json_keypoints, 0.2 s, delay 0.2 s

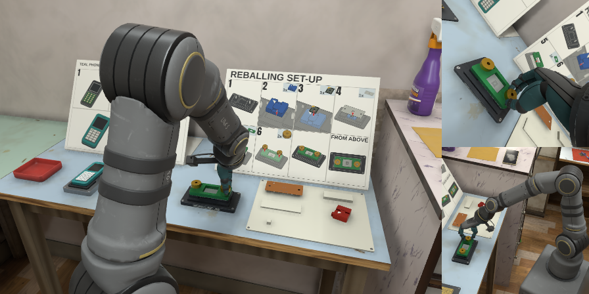R 472 107 43, -1 -1 -100, 89 45 -1, 15, tips 12 25 103, 21 53 105, 6 53 104. Base. Camera -111 -244 504, 75 47 -46, 53 -85 -1
{"arm": {"points": [473.6, 108.1, 162.7, 456.4, 99.2, 43.0, 488.1, 115.3, 42.5], "thumb": [11.6, 24.9, 103.5], "index": [20.8, 53.2, 104.7], "middle": [5.7, 52.6, 104.4]}, "base": [0.0, 0.0, 0.000]}

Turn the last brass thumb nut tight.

{"arm": {"points": [472.4, 108.8, 163.1, 461.7, 108.8, 43.1, 482.1, 109.2, 43.0], "thumb": [17.0, 48.9, 94.0], "index": [17.8, 40.3, 100.7], "middle": [4.6, 43.2, 100.3]}}
